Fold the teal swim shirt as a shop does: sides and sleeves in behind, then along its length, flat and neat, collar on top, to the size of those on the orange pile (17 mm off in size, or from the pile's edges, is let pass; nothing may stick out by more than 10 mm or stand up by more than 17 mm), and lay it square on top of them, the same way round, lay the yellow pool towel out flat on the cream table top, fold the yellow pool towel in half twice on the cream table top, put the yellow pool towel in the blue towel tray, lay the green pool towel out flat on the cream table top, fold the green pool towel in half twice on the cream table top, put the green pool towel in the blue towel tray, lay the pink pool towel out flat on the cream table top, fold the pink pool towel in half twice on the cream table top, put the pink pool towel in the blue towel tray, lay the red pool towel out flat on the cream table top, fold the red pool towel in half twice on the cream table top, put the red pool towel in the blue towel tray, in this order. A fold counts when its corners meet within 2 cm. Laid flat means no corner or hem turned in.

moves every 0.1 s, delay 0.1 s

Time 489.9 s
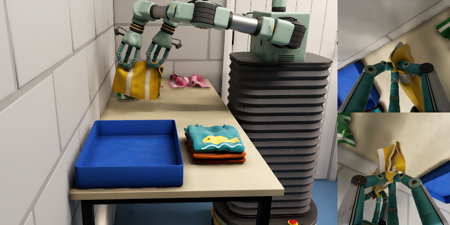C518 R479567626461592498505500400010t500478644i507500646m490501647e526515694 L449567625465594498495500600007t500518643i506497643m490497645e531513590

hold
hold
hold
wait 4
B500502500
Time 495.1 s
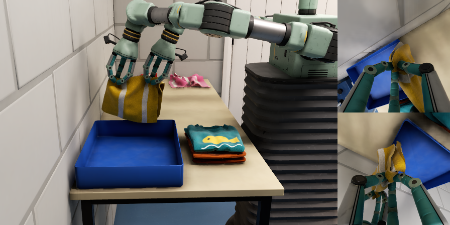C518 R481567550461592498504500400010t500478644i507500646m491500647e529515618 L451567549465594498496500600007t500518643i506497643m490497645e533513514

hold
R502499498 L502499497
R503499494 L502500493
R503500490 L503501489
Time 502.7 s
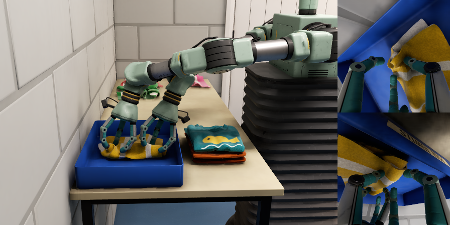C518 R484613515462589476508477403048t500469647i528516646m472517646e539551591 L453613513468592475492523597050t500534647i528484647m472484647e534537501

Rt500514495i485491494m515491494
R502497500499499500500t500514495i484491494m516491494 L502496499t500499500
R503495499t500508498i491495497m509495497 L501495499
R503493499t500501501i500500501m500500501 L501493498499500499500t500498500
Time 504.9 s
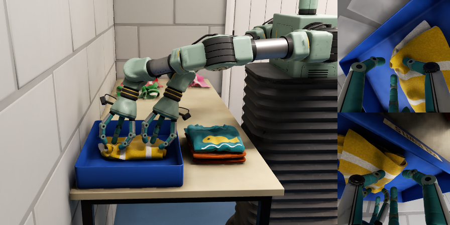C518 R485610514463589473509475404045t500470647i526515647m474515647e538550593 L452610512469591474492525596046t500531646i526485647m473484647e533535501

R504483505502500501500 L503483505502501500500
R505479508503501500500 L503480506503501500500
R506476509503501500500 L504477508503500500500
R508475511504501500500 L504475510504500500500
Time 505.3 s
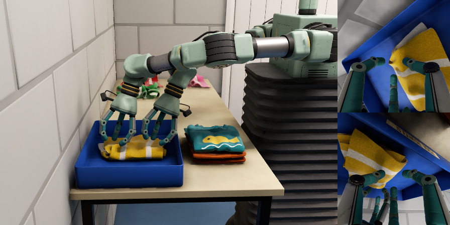C518 R485606515462589475509477403045t500470647i526515647m474515647e537547594 L453606513469592475492524597046t500531646i526485647m473484647e534533500

R509474513504501500500 L505473512504500500500
R510474515505501500500 L505473515505501500500
R510473518505501499500 L506473517505501500500
R511473519505501499500 L507474519505501499500
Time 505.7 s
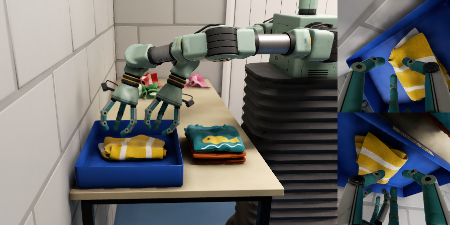C518 R487599518462590480508481402045t500470647i526515647m474515647e535541597 L453599517469593479493519598046t500531646i526485647m473484647e534528498

R511474521506501498500 L507474520505501499500
R512475522506501498500 L508475522506501498500
R512477523506501498500 L508476523506501498500
R512480524505501498500 L508479522505500498500
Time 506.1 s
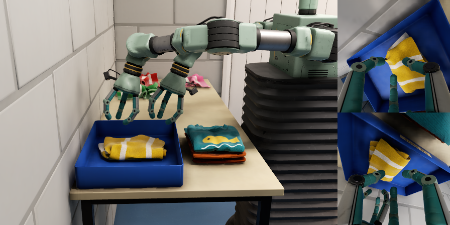C518 R491591524463592485506487401045t500470647i526515647m474515647e532534601 L455591523469594485494513599046t500531646i526485647m473484647e535523498

R511482523505500498500 L508481522505501498500
R510484522504500498500 L508484521504501498500
R510487519504500498500 L507487519504501498500
R509490516 L506490516
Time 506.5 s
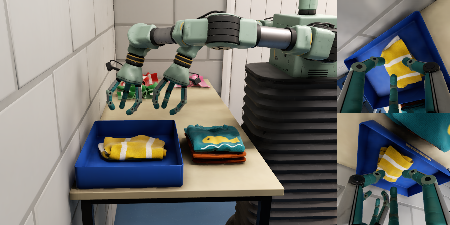C518 R494585531465593490506492400045t500470647i526515647m474515647e531528606 L457585530471595491495508600046t500531646i526485647m473484647e535520499

R506493511502501499500 L504492511502500499500
hold
L502497503
R501498502501500500500
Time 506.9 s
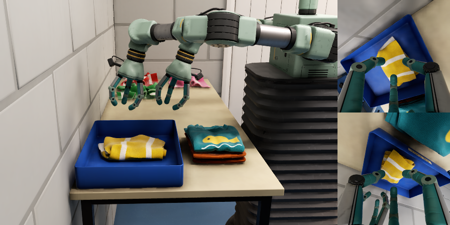C518 R496583535466594493505494400045t500470647i526515647m474515647e530525609 L459583534473596493495505600046t500531646i526485647m473484647e535518500

hold
hold
R499500502498499499500 L500501501501500502500t500497500i496502500m504502500
R496502503495498497500 L498504501502500504500t500489500i490506500m511506500
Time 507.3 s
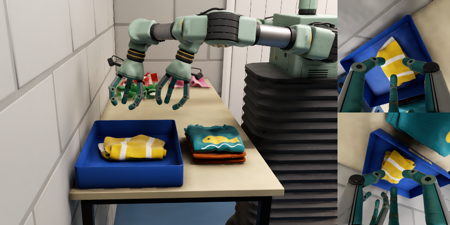C518 R496583536466594494505495400045t500470647i526515647m474515647e530525608 L458583534473596494495505600046t500531646i526485647m473484647e535518500

R492505505493498495500 L496507501504499507500t500489500i490506500
R490507506491497493500 L494510502505499509500t500489500i489506500m511506500
R488510506490496493500 L494512502505499510500t500497499i495503498m505503498
R487512507489496492500 L493514502506499511500t500486494i482510490m518511490
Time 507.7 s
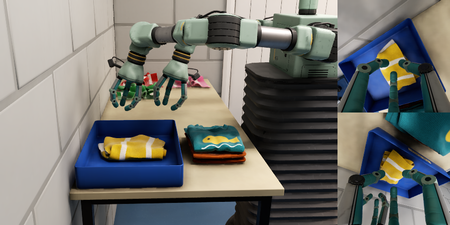C518 R494584536470595488507489401045t500470647i526515647m474515647e529528612 L457585534467594497495502600024t500520646i517490647m483490647e535521497

R487515506488496492500 L492516503506500511500t500497500i498501499m502501499
R486517506488496492500 L492519502506500511500t500489495i486508492m514509492
R487519505489496493500 L492521503505500510500t500504504i506497505m494497505
R487521505491497494500 L492522503505499508500t500495498i494503497m506504497
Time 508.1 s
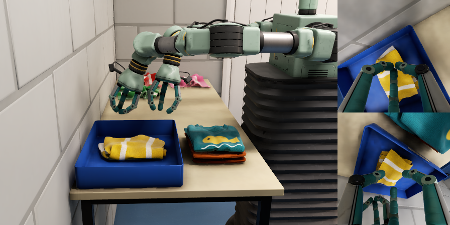C518 R490589537480595475510476403045t500470647i526515647m474515647e527536618 L454590535457590502494495600004t500512644i508496643m492496643e536526493

R489523504493498496500 L493523503503500506500t500492496i490505494m510505494
R490524503495498497500 L493523503502500505500t500503502i505497503m496497503
R492525502 L494523503
R494525500 L494523504
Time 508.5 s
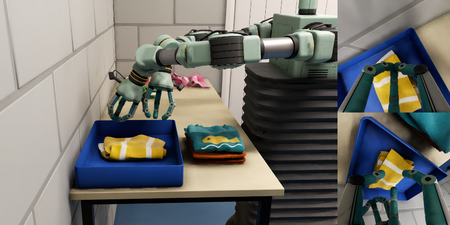C518 R485597538486593466511468406045t500470647i526515647m474515647e528544620 L451598535450586506494490599000t500509644i506497643m493497643e537533491

R495526499 L495523503
R496526499 L496523503
R497525498 L497521502m499499500
R498524498 L498520503
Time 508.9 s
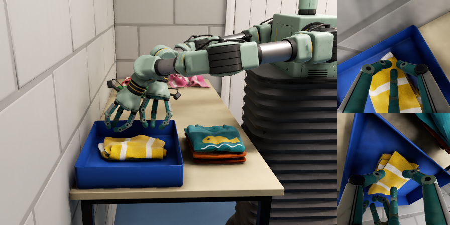C518 R483605538487593465511466407045t500470647i526515647m474515647e529549618 L448606536449586506495489599013t500515647i513493647m488493647e536539494

R499520499 L499516502
R500517499 L500513502
R501510500 L501508501
hold
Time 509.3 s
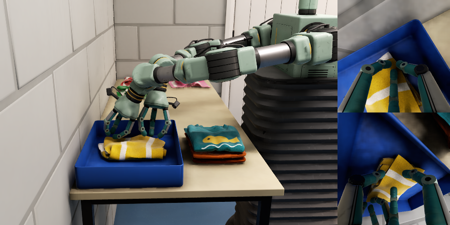C518 R482612537487593465511466407045t500470647i526515647m474515647e530553616 L447612536449586506495489599013t500515647i513493647m487493647e536543496

R502501501
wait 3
R501499501
R501500501
R502501501
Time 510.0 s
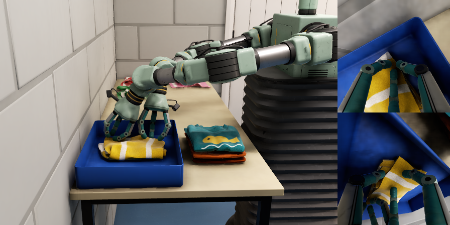C518 R482614537487593465511466407045t500470647i526515647m474515647e531554615 L447613536449586506495489599013t500515647i513493647m487493647e536544496

R502502501
R502502501
R501503502
R501503502
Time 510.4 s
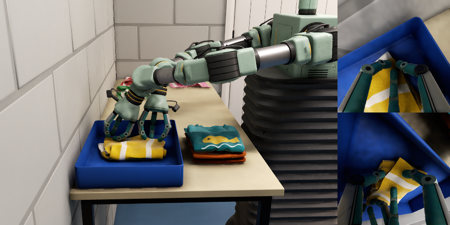C518 R482615537487593465511466407045t500470647i526515647m474515647e531555615 L447613536449586506495489599013t500515647i513493647m487493647e536544496

R501503502
R502502501
R502503501
hold
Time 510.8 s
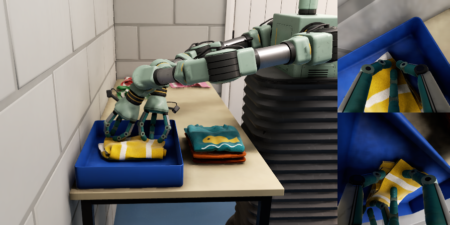C518 R482616537487593465511466407045t500470646i526515647m474515647e531555615 L447613536449586506495489599013t500515647i513493647m487493647e536544496

hold
Rt500498501
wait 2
Rt500497501 L501500501
R501501501 L501502501
L501504501
